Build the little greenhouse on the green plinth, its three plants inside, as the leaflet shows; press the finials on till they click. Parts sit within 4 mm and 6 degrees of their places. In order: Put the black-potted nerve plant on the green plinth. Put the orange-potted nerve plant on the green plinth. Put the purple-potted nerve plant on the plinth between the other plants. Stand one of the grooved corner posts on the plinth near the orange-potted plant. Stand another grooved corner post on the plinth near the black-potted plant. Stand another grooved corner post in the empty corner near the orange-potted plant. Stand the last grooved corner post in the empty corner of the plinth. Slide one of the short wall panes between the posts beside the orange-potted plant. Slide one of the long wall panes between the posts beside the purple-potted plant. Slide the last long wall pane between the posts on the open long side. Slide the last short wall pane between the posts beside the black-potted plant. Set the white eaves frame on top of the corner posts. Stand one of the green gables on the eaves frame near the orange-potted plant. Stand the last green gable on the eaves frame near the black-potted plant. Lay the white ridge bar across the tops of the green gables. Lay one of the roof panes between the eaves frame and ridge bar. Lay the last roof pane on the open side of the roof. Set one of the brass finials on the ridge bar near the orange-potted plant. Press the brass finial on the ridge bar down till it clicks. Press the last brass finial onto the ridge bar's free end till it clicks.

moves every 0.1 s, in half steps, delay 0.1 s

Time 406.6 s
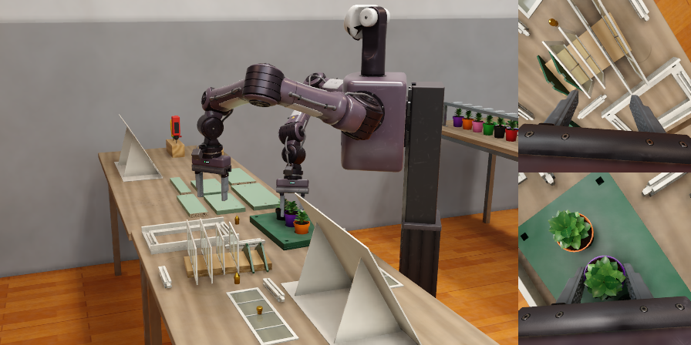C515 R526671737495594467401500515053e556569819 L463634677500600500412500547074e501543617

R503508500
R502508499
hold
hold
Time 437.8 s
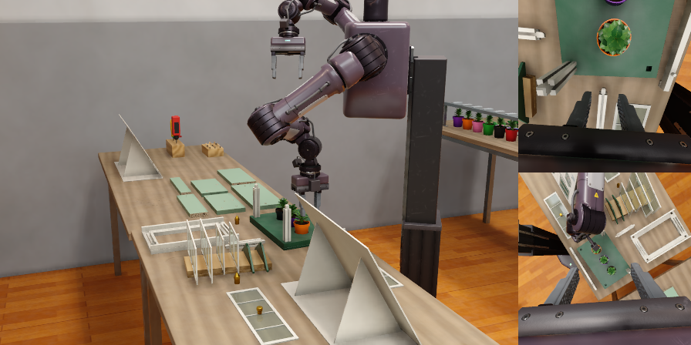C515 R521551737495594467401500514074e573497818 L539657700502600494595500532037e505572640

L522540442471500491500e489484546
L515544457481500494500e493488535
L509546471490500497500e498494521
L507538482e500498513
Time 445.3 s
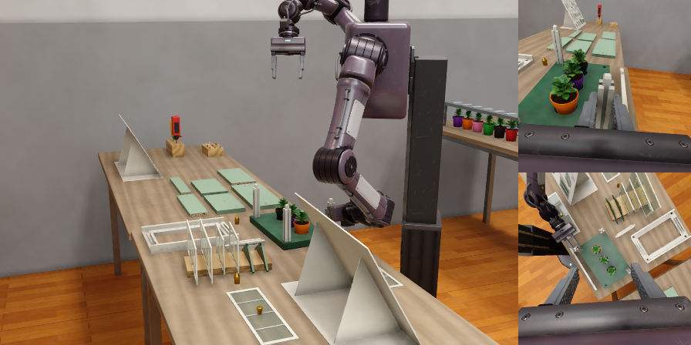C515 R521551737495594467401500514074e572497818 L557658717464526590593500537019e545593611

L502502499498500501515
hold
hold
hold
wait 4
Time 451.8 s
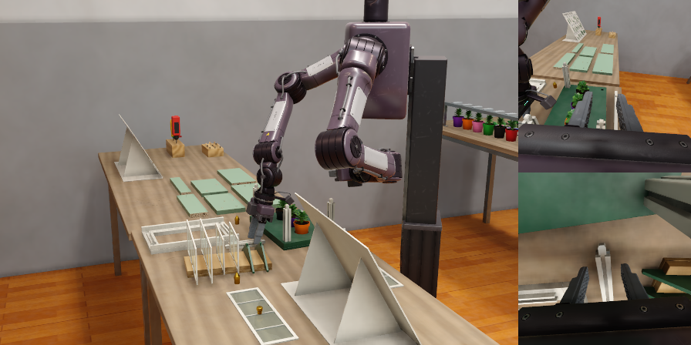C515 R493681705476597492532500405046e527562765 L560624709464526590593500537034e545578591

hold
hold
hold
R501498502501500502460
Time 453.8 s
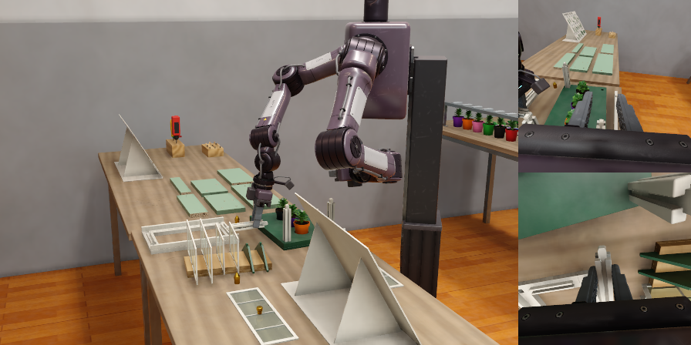C515 R495666709483598498515500401019e525556771 L560624709464526590593500537034e545578591

R518468521503532483500
R518470521501534484500
R518472521498534484500
R518472521498532484500
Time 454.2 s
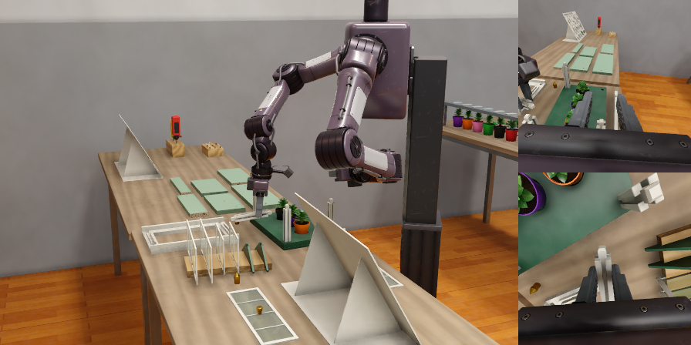C515 R498660713494600501492500400019e526555773 L560624709464526590593500537034e545578591

R521472522498530484500
R521474522495532484500
R519474523495532484500
R519474523494532485500
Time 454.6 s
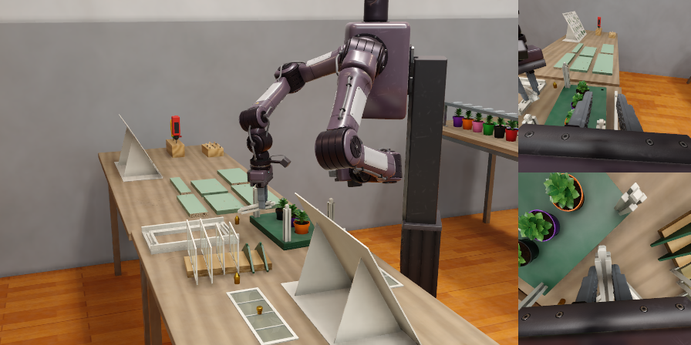C515 R502654718507600498467500405019e527555778 L560624709464526590593500537034e545578591

R521476522492532486500
R522478523492532486500e515494537
R521476522492532486500
R519476523490532487500
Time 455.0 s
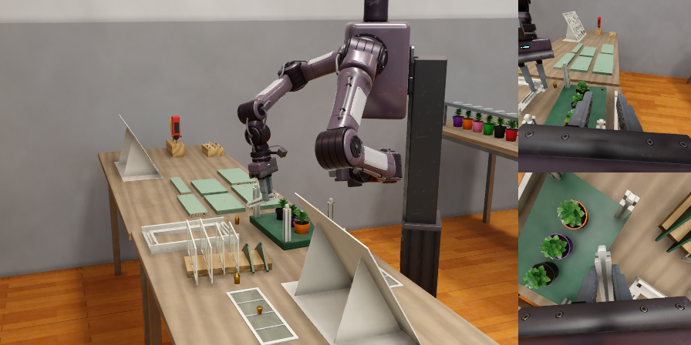C515 R506649722516598489445500416019e531554786 L560624709464526590593500537034e545578591

R519478523489532486500
R519480523488532487500
R519480523487532490500e533490548
R521480525487532490500e533482548
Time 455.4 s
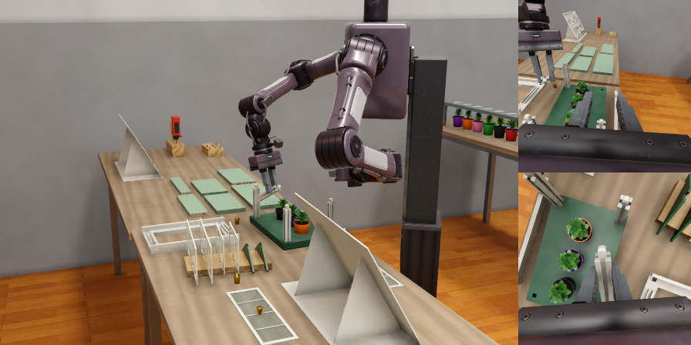C515 R510644728522594474424500435019e539554799 L560624709464526590593500537034e545577591

R519480523487532490500
R519482523487532492500
R517482523485532493500
R518484524484532492500
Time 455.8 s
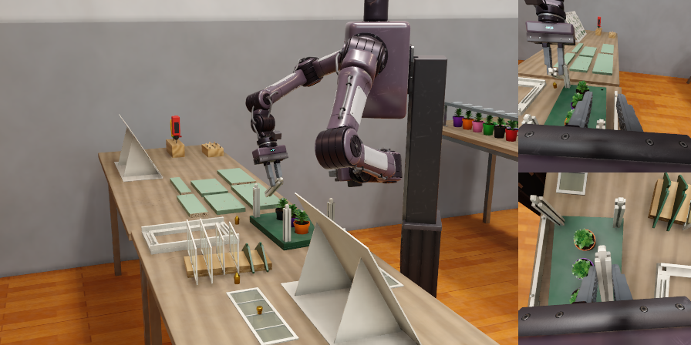C515 R514640732520590462411500454019e547553807 L560624709464526590593500537034e545577592

R518484524484532495500
R518484524485532496500
R518486524484532495500
R516488525483532497500
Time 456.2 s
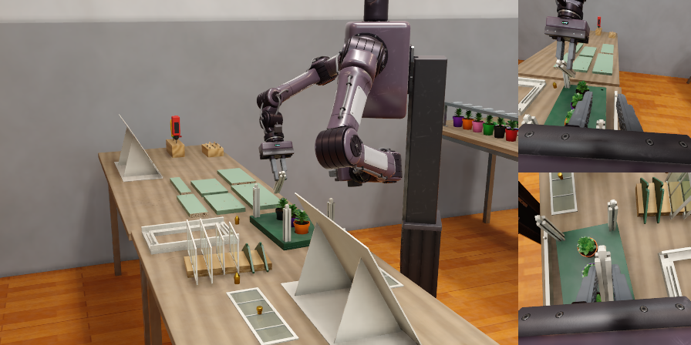C515 R518637739511583445402500480019e565552819 L560624709464526590593500537034e545577592

R515488524483532497500
R516488525483532497500
R515488527483532500500
R515490527484532502500
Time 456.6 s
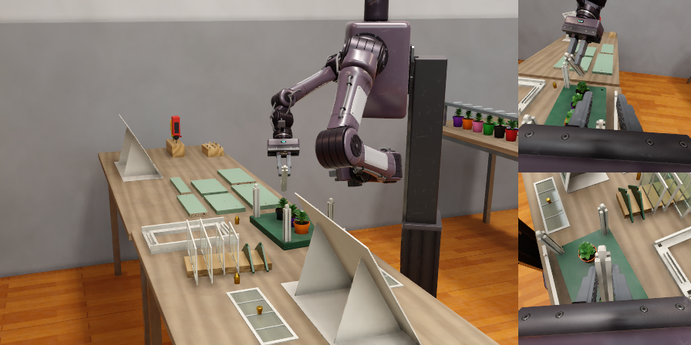C515 R520634744499576435400500502019e577550824 L560624709464526590593500537034e545577592

R513492528485532503500
R513494528484532505500
R515496527484532505500
R514498529484532505500
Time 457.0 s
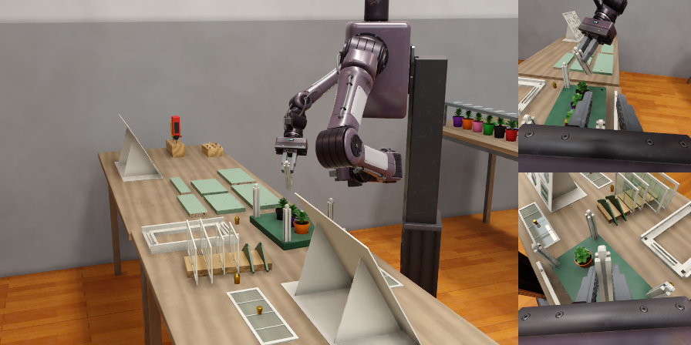C515 R523633751477566428405499530019e596544827 L560624709464527590593500537034e545577592

R514498529485534506500
R514500529485534506500
R513502530484532509500
R511504529486532511500
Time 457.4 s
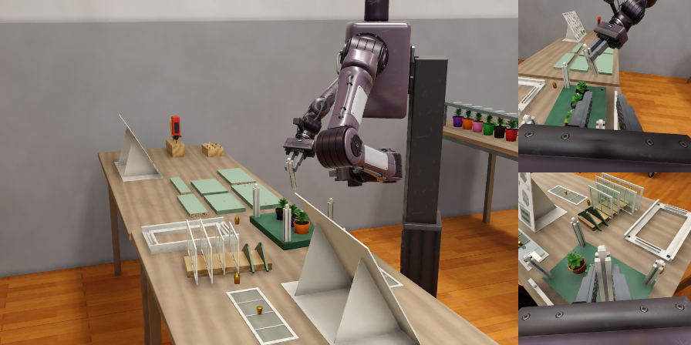C515 R526633758456555429415500553019e605538828 L560624709464527589593500537034e545577592

R511506529487532510500
R510508530488532511500
R510510530487534512500
R510514527488534514500
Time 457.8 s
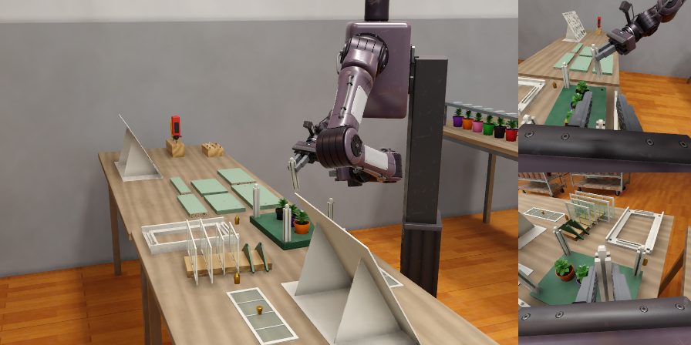C515 R528635765438546437429500570019e607537827 L560624709464527589593500537034e545577592

R510516527491532514500
R507518527491532514500
R507522527492532513500
R508530524494528512500
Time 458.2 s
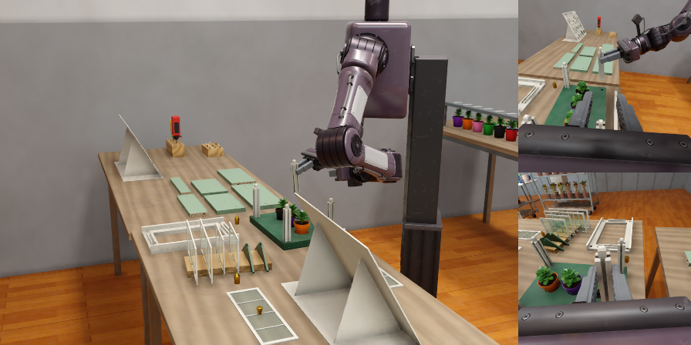C515 R530639771420534451448500585019e607544826 L560624709464527589593500537034e544577592

R508536521494524512500
R508538514497516510500
R505536506499508506500
R501530502
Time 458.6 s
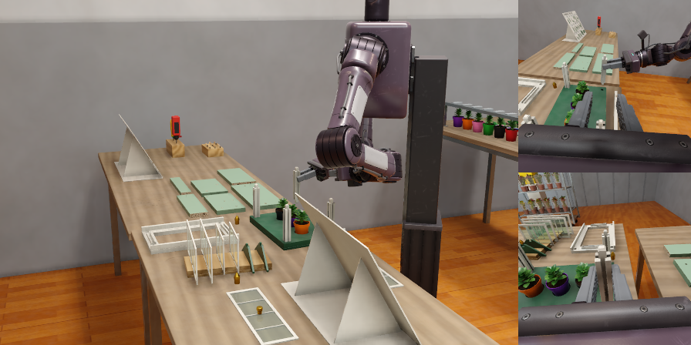C515 R532649776411526463462500592019e606560821 L560624709464527589593500537034e544577592

R502522499500502500500
R502514499
hold
hold
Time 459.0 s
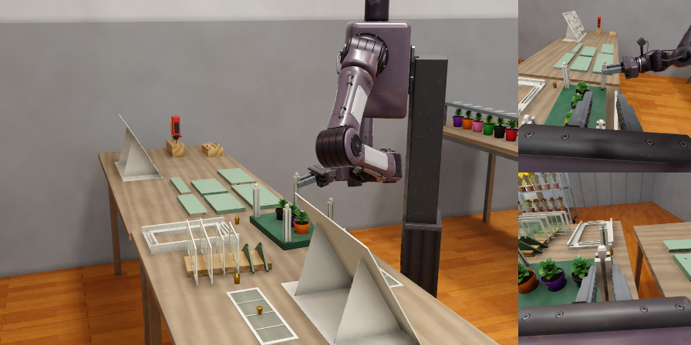C515 R532652776410526464463500593019e605563820 L560624709464527589593500537034e544577592

R500498497
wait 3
R502498496
R501498494
Re494500502
hold
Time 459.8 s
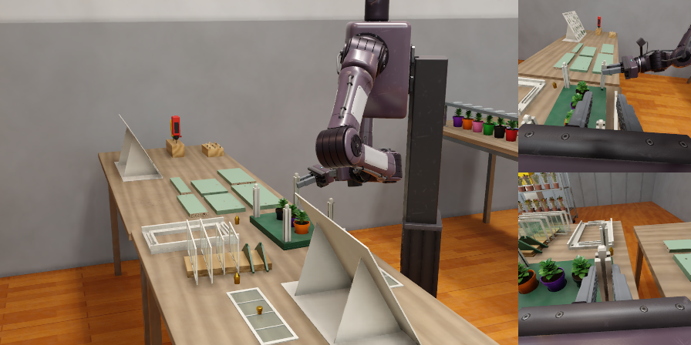C515 R532652776410526464463500593019e605563820 L560624709464527589593500537034e544577592

hold
R503502500
R504506499
R503508498
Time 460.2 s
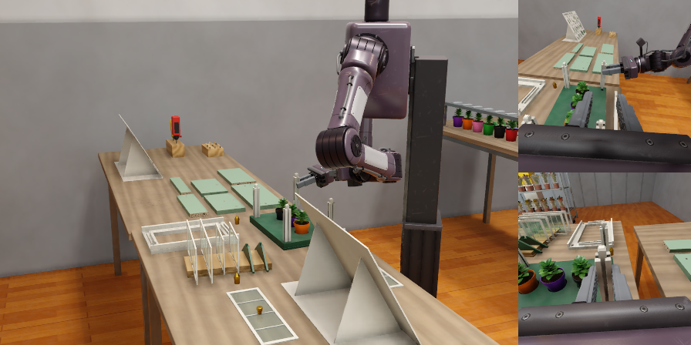C515 R532653776410526464463500593019e605563820 L560624709464527589593500537034e544577591

R502510499
R502510499
R502510499
R502510499
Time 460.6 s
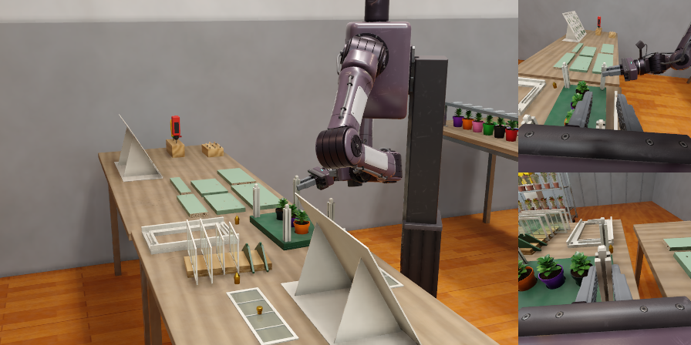C515 R532655776410526464463500593019e604565819 L560624709464527589593500537034e544577591

R503510498
R502508496
R500506497
R502504499
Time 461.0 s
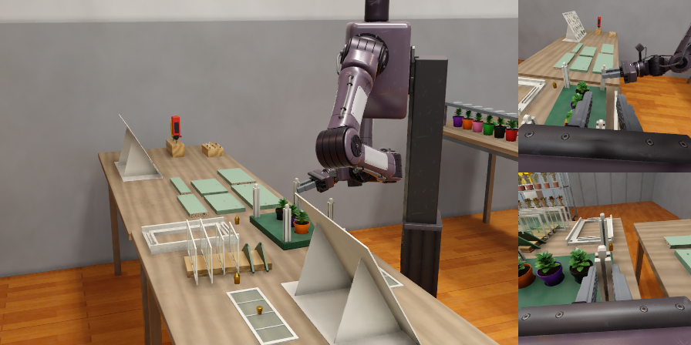C515 R532658776410526464463499593019e604568817 L560624709464527589593500537034e544577591

hold
hold
R502498499502500499515
hold
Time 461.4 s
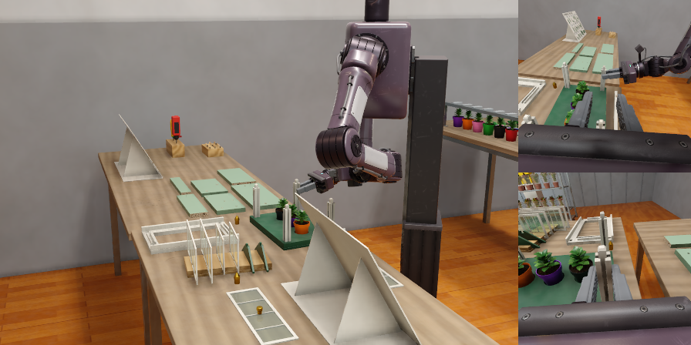C515 R532658776410526464463500593019e604568817 L560624709464527589593500537034e544577591

hold
hold
hold
hold
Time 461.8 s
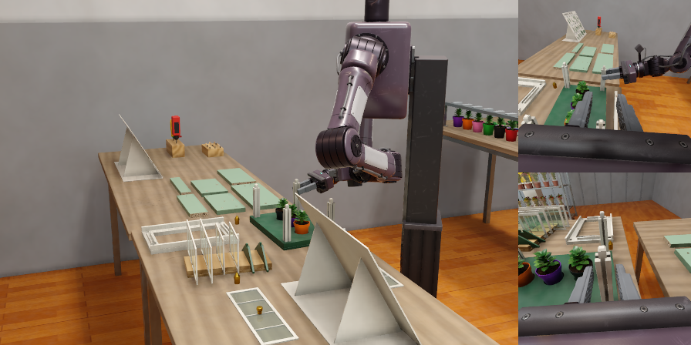C515 R532658776410526464463499593034e604568817 L560624709464527589593500537034e544577591

R503498498 L500500497500500500497
R514496502 L487498492499500498500
R526492508 L472498486496500498500
R536490511 L458500476490500497500
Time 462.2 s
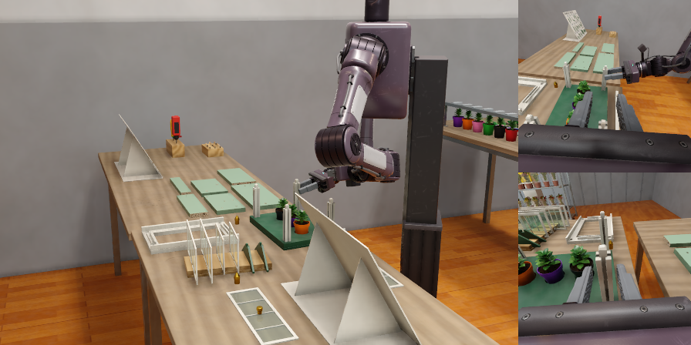C515 R535657777410526464463499593034e605567818 L557624708464528589593500537031e543575590

R538488511 L446504470482502493495
R534482512 L438510466474504489500
R526478508 L435514466472506489500
R515468504 L435516466469506488500
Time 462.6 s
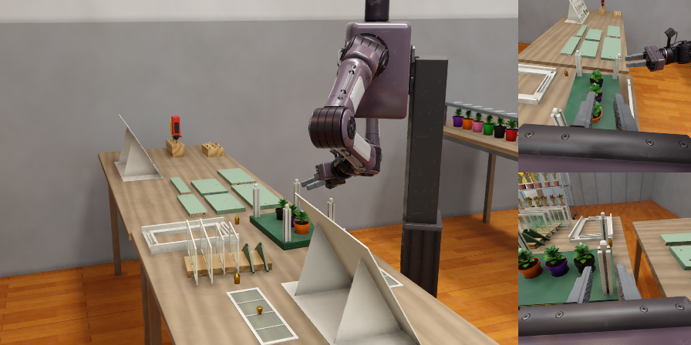C515 R541655779411527464463499593034e607564819 L545625702468543584594500535026e539564584

R504458499 L434518464468504487500
R495464496 L435518463467504489500
R488478494 L437518462467506489500
R490502493 L437520462467506489500
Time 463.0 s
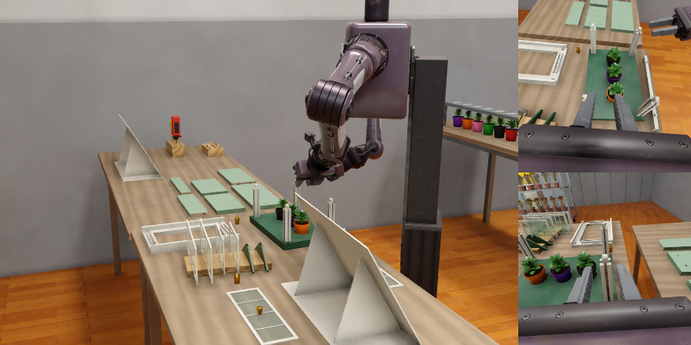C515 R541647779410527464463499593034e608556822 L528630694477568570595500531026e537546578

R495524496 L435522463467506489500
R499528498 L437522462466506488500
R502522499 L437522462464504489500e449494525
R502512499 L438522459466504491500
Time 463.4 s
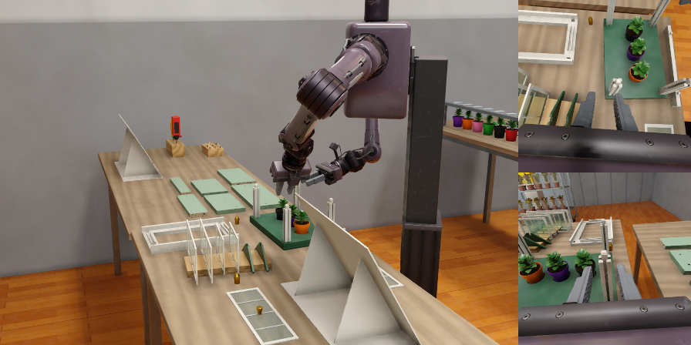C515 R540652779410526464463499593034e608561820 L513635685485585551596500528026e530543581

R502504499 L438522459466506491500
L439524461464506489500
L439522461464506489500
L439522461466506491500
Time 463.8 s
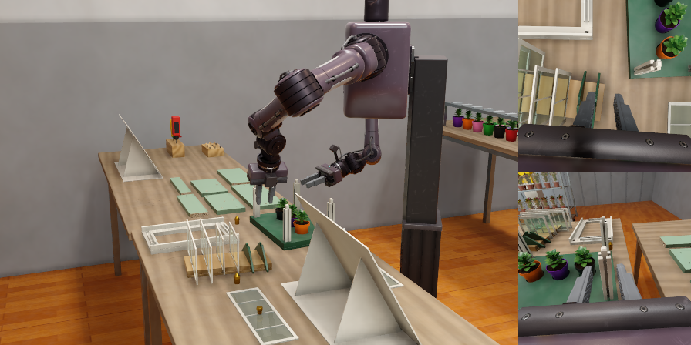C515 R540653779410526464463499593034e608562820 L498640677493596528597500524026e517544590

L439522461467504492500
L443522463468504494500
L448520466474504495500
L456522470482502496500
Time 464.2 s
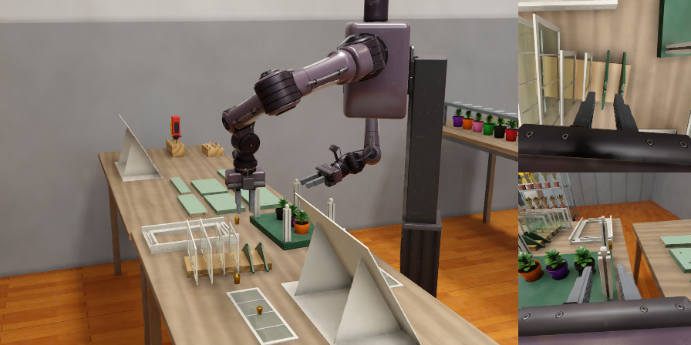C515 R540653779410526464463499593034e608562820 L484644669499600505598500521026e507546601

L463524477489502498500
L479524485
L494522492e494504512
L500514497
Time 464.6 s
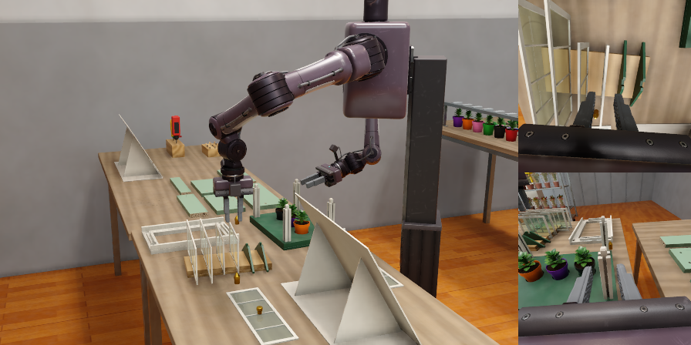C515 R540653779410526464463499593034e608562820 L479650666500600500598500520026e505547605

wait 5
L500498497
hold
L500498497
hold
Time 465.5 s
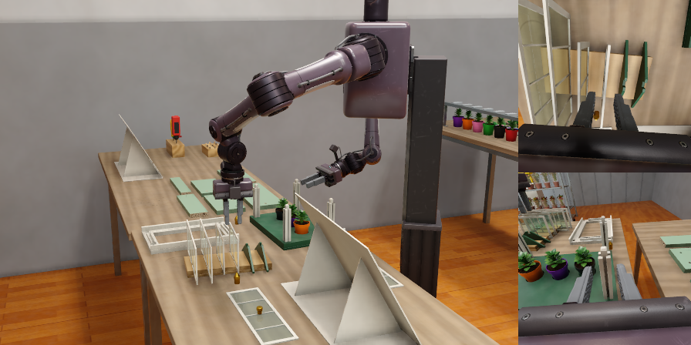C515 R540653779410526464463499593034e608562820 L478650666500600500598500520026e505547606

hold
L502514499
L502530499
L503534498
L503530498
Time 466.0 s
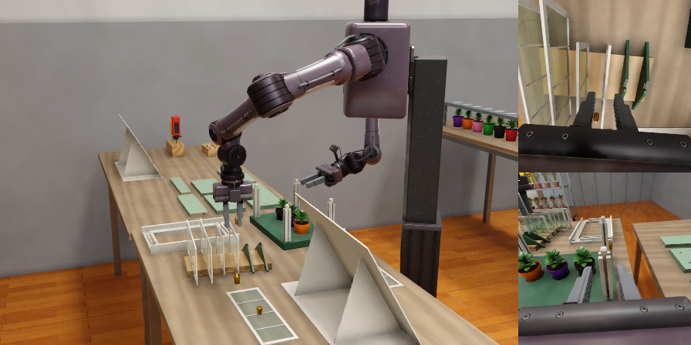C515 R540653779410526464463499593034e608562820 L478654666500600500598500520026e505548606

L502528499
L502526499
L502520499
L502516499
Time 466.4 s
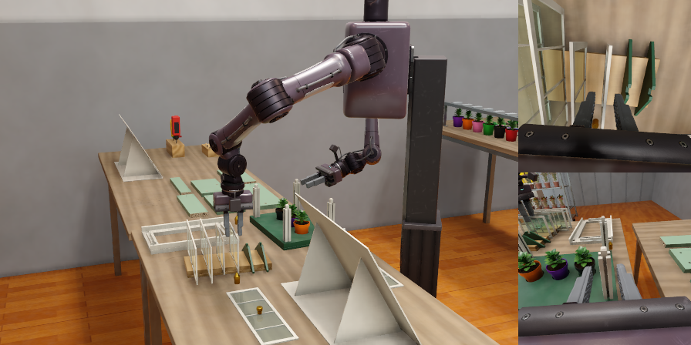C515 R540653779410526464463499593034e608562820 L478661666500600500598500520026e505552609

L502510499
L502502499500500500500
hold
L502498499500500500474
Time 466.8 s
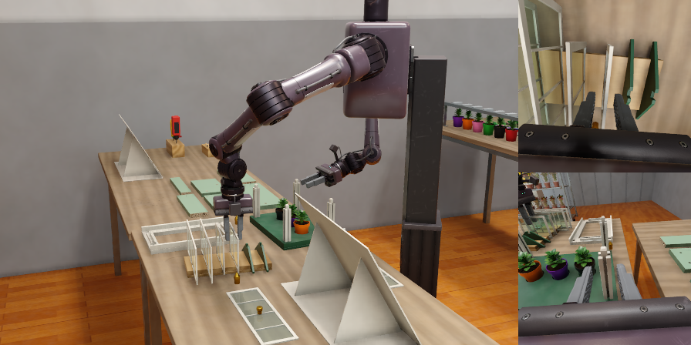C515 R540653779410526464463499593034e608562820 L478663666500600500598500520026e505553609

hold
hold
hold
hold
hold
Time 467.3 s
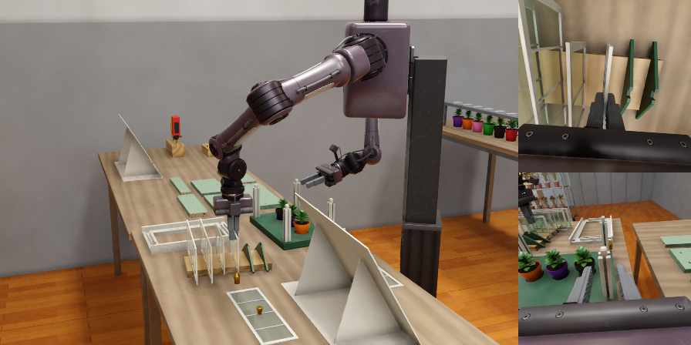C515 R540653779410526464463499593034e608562820 L478663666500600500598500520003e505553609

L502496499
L502488499
L502476499
L502466499
L503458498500502500500
